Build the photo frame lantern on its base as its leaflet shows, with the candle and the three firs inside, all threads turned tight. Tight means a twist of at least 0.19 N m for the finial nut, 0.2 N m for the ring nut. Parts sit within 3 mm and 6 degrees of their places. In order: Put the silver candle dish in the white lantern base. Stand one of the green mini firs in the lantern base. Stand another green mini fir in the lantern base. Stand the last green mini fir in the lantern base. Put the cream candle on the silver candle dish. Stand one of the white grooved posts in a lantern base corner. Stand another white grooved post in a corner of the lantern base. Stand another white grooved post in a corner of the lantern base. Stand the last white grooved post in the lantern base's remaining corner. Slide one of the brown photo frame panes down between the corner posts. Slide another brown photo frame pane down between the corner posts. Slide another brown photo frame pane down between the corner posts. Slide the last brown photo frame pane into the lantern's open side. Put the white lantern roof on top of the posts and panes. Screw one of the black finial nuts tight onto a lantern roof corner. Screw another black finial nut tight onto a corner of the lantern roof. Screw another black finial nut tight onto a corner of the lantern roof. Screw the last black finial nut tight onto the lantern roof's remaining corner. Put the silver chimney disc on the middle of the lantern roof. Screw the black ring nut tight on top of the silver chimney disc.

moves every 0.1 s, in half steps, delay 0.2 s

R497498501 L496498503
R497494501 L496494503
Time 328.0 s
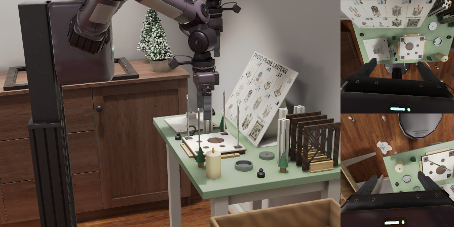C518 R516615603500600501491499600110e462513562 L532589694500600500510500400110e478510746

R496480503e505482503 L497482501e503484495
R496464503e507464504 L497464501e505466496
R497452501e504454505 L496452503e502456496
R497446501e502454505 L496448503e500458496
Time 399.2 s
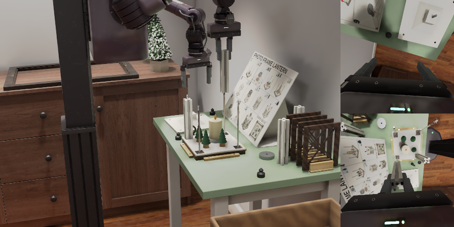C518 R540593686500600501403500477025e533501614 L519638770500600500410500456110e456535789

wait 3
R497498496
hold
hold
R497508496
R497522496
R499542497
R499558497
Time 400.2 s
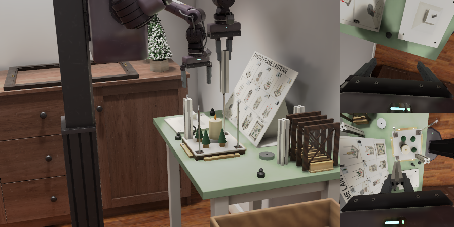C518 R540595686500600501403500477025e534502614 L519638770500600500410500456110e456535789

R496566498e512532520
R496570498e511534522
R497570496e511540522
R497570496e510542519
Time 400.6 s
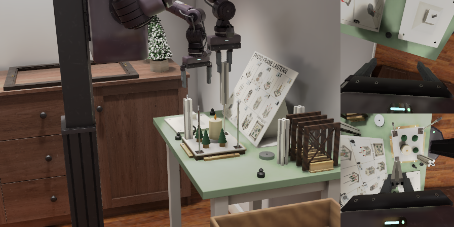C518 R540608686500600500403500477025e537509617 L519638770500600500410500456110e456534789

R497570496
R499566497
R497556496
R497546496500500500500
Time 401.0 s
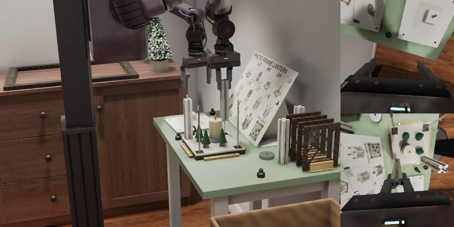C518 R540624686500600501403500477025e539518621 L519638770500600500410500456110e456535789

R497532496
R497518496
R497510496
R497508496
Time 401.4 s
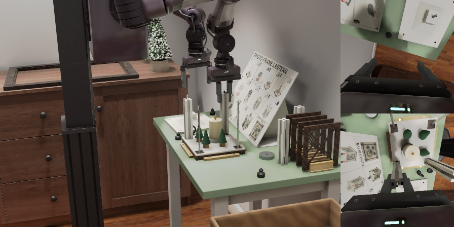C518 R540634686500600500403500477025e539523623 L519638770500600500410500456110e456535789

hold
hold
hold
R497500496500500500515
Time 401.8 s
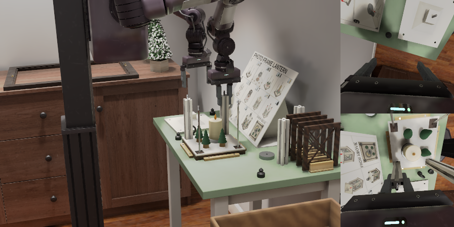C518 R540635686500600500403500477025e540524623 L519638770500600500410500456110e456535789

hold
hold
hold
hold
hold
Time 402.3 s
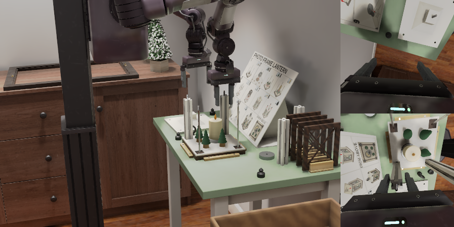C518 R540635686500600500403500477040e540524623 L519638770500600500410500456110e456535789

R498490499
R498474499
R500450496e496468491
R502426492500502500500e492452485
R509418482500510500500e493450469
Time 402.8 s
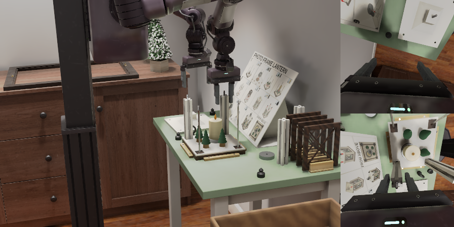C518 R540632686500600500403500476040e539521621 L519638770500600500410500456110e456535789

R520428466500520500500
R531446449500528500500
R537466438500532500500
R541480436500534500500
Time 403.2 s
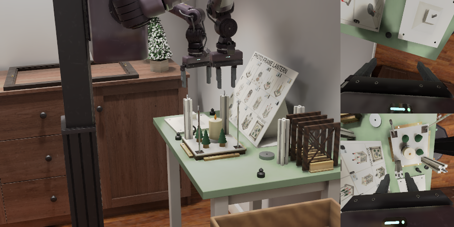C518 R543615681500600501401500487040e538512611 L518638770500600500410500456110e456535789

R541490436500536500500
R540498437500536500500
R538502436500536500500e496504460
R539506435500536500500
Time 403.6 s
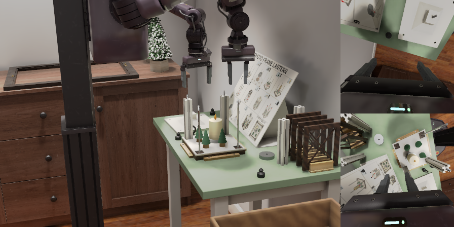C518 R553612667500600501401500514040e538512598 L519638770500600500410500456110e456535789

R541508436500536500500
R539512435498536499500
R539514435498536499500
R541516436500536500500
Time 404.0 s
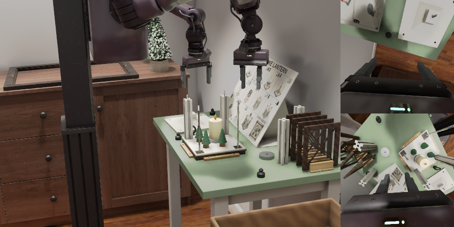C518 R562613653500600501409500541040e537514588 L519638770500600500410500456110e456535789

R541518436500536500500e496514473
R539522435500536500500e496514478
R540524437500536500500
R539526439500534500500
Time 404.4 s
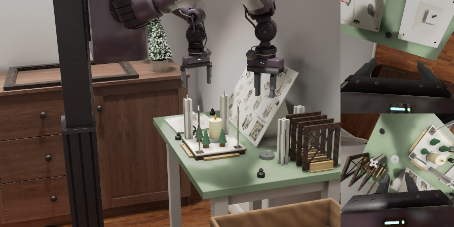C518 R572617639500600500424500565040e536517580 L519638770500600500410500456110e456535789

R535528442501532498500
R526528455501524498500
R513524475500514500500
R503516490
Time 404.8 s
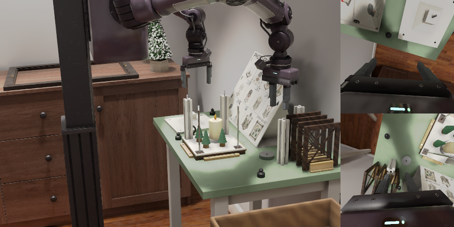C518 R580624627500600500443500582040e535522576 L519638770500600500410500456110e456535789

R498506499
hold
hold
hold
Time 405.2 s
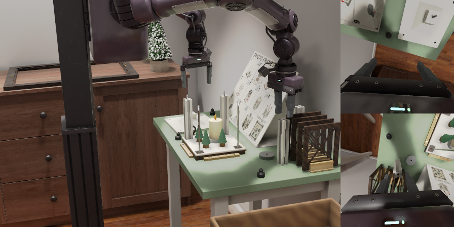C518 R582627625500600500446500584040e535524576 L519638770500600500410500456110e456535789

hold
R498512499
R500526500
R498540499500502500500e510516519
R498546499
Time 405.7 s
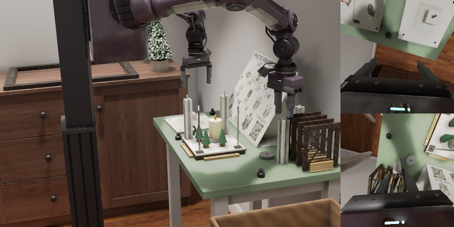C518 R581629625500600500446500584040e536525577 L519638770500600500410500456110e456535789

R498540499
R496530498
R498514499
hold
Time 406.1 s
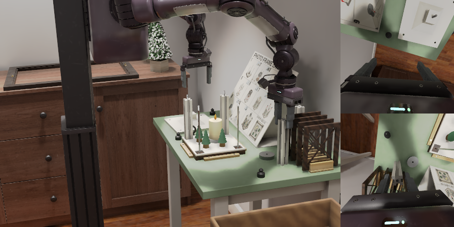C518 R582638625500600500446500584040e537529579 L519638770500600500410500456110e456535789

hold
R496498498500500500460
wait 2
R499500497
hold
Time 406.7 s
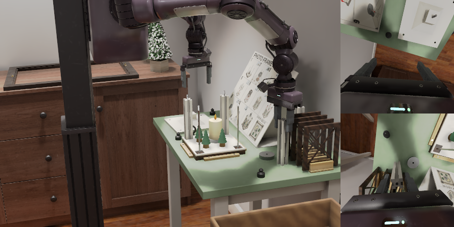C518 R581639625500600500446500584040e538530579 L519638770500600500410500456110e456535789

hold
hold
hold
R498484499
R496466500500498500500
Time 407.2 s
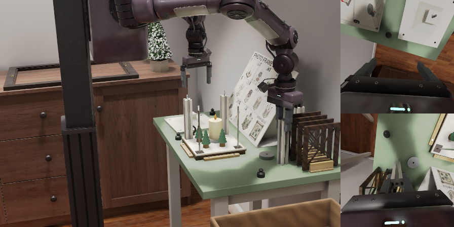C518 R582639625500600500446500584025e538530579 L519638770500600500410500456110e456535789

R491440504501492498500
R485418508500486500500
R476408515500478500500e488450496
R468410522500468500500e487444500
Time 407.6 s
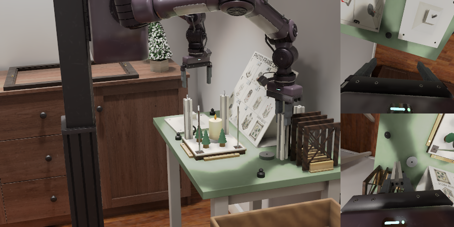C518 R581630626500600500443500582025e535523576 L519638770500600500410500456110e456535789

R461412527499460502500
R456416531499456502500
R454422537500450500500
R448424538500446500500
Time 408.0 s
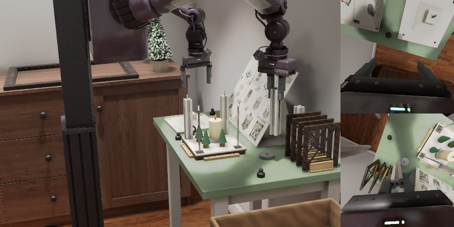C518 R573610632500600500424500564025e532512575 L519638770500600500410500456110e456535789

R444428543499442502500
R440434545499438502500e489456526
R439444547500436500500e487454529
R439454547500436500500e482448534
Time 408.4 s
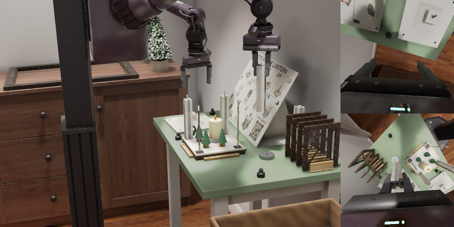C518 R562593641500600500404500526025e528502577 L519638770500600500410500456110e456535789

R448478538500446500500e488460532
R464500526500462500500
R480516512502480501500
R492524503502492501500
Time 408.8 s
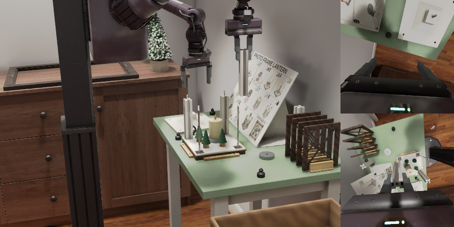C518 R550586651501600499402500483025e526494583 L518638770500600500410500456110e456535789

R496516498
hold
hold
hold
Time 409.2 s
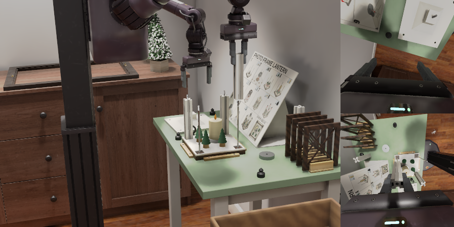C518 R549590652500600500403500476025e527496584 L519638770500600500410500456110e456535789

hold
R499504497
R499508497
R498510499
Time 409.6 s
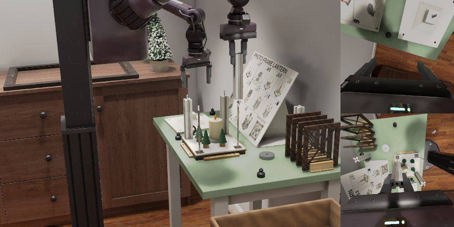C518 R548590652500600500403500476025e527496584 L518638770500600500410500456110e456535789

R496510498
R497510496
R497508496
R499504497
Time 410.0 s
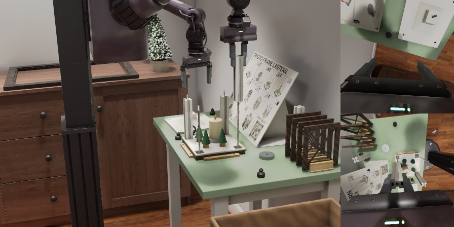C518 R548592652500600500403500476025e528497584 L519638770500600500410500456110e456535789

hold
hold
hold
R496508498
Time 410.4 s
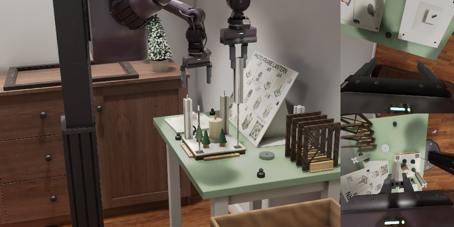C518 R548593652500600500403500477025e528497584 L519638770500600500410500456110e456535789

R496522498
R497542496
R499558497
R499566497e520528517
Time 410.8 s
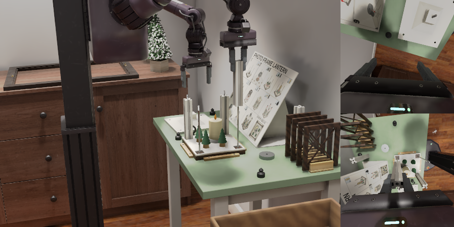C518 R548599652500600500403500477025e530500585 L519638770500600500410500456110e456535789

R499570497e521530520
R496570498e521536520
R496570498e521538520
R499570497
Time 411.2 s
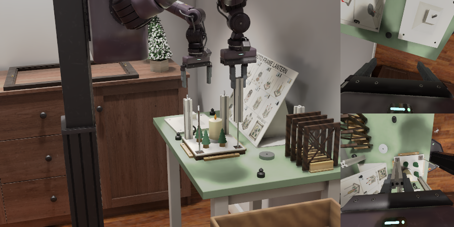C518 R548614652500600500403500477025e535507589 L519638770500600500410500456110e456535789

R499566497
R497558496
R497546496
R498530499e509534500
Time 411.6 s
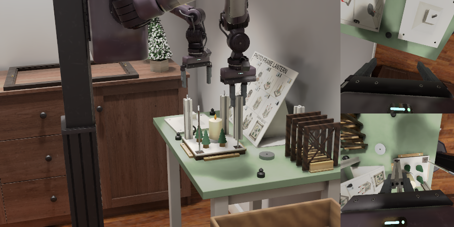C518 R548629652500600500403500477025e538516592 L519638770500600500410500456110e456535789

R499518497e506532497
R499512497
R497508496
R496504498
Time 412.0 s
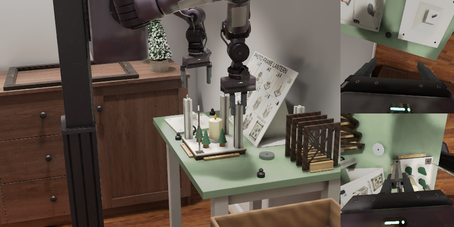C518 R548635652500600500403500477025e540521592 L519638770500600500410500456110e456535789

hold
hold
hold
R499500497500500500515
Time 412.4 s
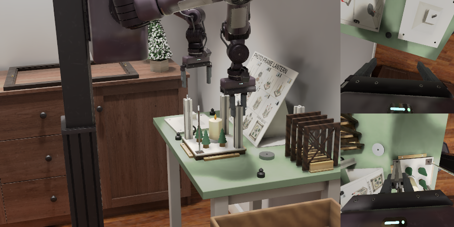C518 R548635652500600500403500477025e540521592 L519638770500600500410500456110e456535789

hold
hold
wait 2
R496500498
R496490498
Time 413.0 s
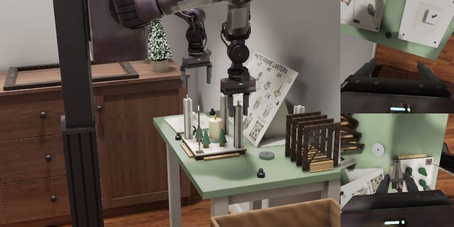C518 R548635652500600500403500477040e540522592 L519638770500600500410500456110e456535789

R498476499
R499452497
R501426494
R514418487
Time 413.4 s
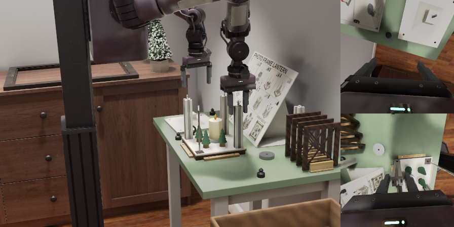C518 R548630652500600500403500476040e539519591 L519638770500600500410500456110e456535789

R533426477502496501500e480460474
R554444470507494504500e480472465
R576462468518492505500e481494454
R589482472526490507500e489516456
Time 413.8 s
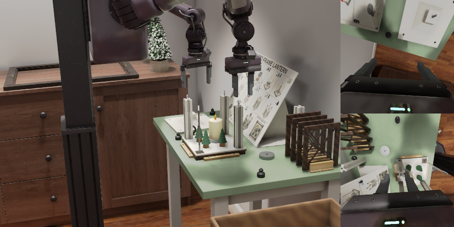C518 R556614648499600502403500474040e534510583 L518638770500600500410500456110e456535789

R594498484529488509500e503540472
R593512499528488510500
R592520514527490510500
R588526530520490506500
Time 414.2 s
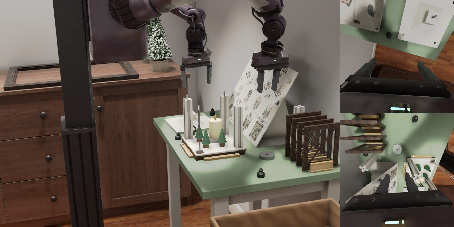C518 R576613645491597523406499466040e534517577 L519638770500600500410500456110e456535789

R582532541511490501500
R573534545504492500500
R562536546501494498500
R540532535499496497500
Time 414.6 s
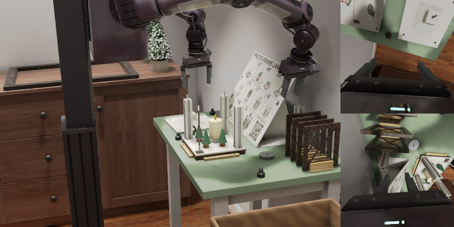C518 R595620653485594532409499459040e541526595 L519638770500600500410500456110e456535789

R518526518
R503516504
R496506498
R496500498500500500500
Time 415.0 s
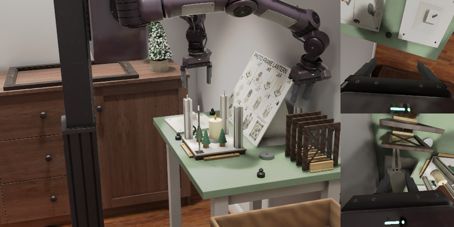C518 R601626659485594531410500457040e542532607 L519638770500600500410500456110e456535789

R496500498
hold
R496506498
R496516498
